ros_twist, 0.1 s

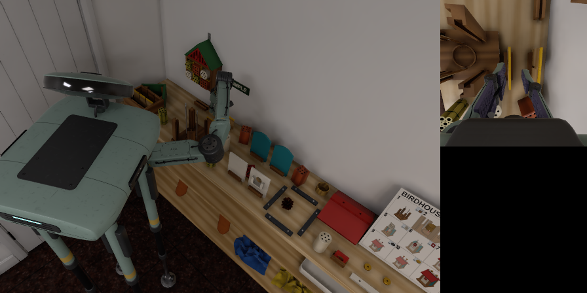R 694 -279 167, 23 16 -96, 86 -50 12, 30. Base. Camera -502 -506 1187, 67 11 -73, 22 -97 6

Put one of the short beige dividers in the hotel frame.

twist: {linear: {x: -0.056, y: -0.121, z: -0.122}, angular: {x: 0.41, y: 0.17, z: 0.04}}
gripper: {position: 0.030}
cmd_vel: {linear: {x: 0.000, y: 0.000}, angular: {z: 0.00}}
